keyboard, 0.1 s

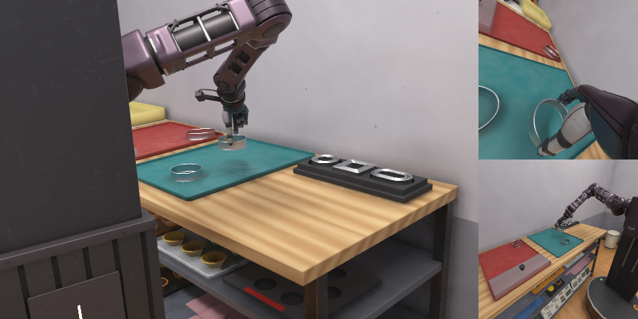R -38 329 1299, -1 100 1, 8 -1 100, 73, tips 12 -4 105, 20 82 105, 5 83 105, -8 34 48, -18 34 44. Base. Camera 428, -2 29 96, 100 5 0

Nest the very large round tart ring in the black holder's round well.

> d24 s5 e3 x15 thumb -1 0 -1 ring 0 1 -1
